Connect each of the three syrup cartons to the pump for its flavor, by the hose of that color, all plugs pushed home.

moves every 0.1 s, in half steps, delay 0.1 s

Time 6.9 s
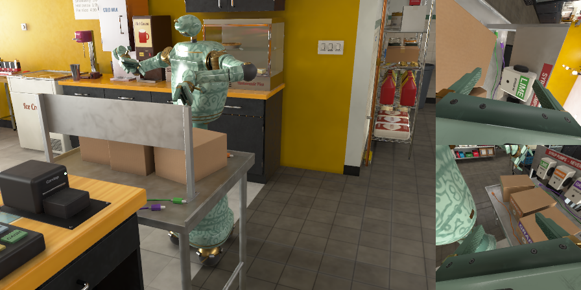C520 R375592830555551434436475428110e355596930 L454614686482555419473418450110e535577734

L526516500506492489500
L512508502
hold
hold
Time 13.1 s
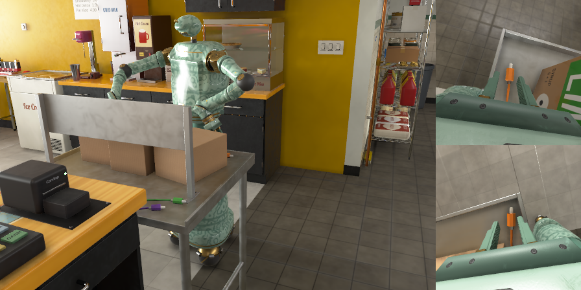C520 R327676824473595514545500589038e346594883 L504674743554582478462500407038e533590735

R502502501
hold
hold
L500500500
hold
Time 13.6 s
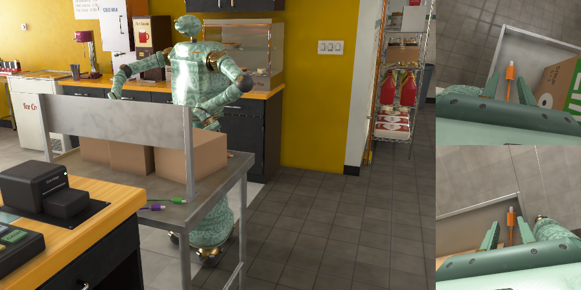C520 R328677824473595514545500589038e346594882 L504677743553582478462500407038e531592735

hold
hold
R497514503500504500496 L511508493500496500500
R498528506498510499500 L521518484500492503500
R499540507498516496500 L525530479500490503500
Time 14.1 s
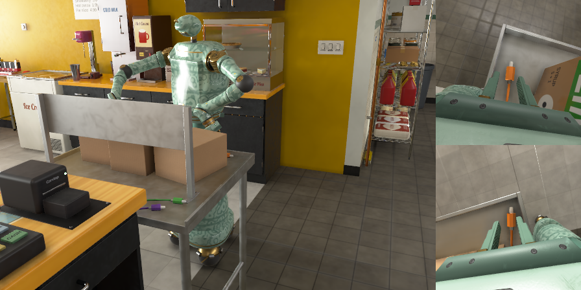C520 R327679825473595514546500589034e346595882 L505678742554582480464500407038e532592735

R499542504498516496500 L523536480500488503500
R500542503497510497500 L517540488
R500536500498504499500 L509540495500496500500
R500530500500502500500 L502534501500498500500
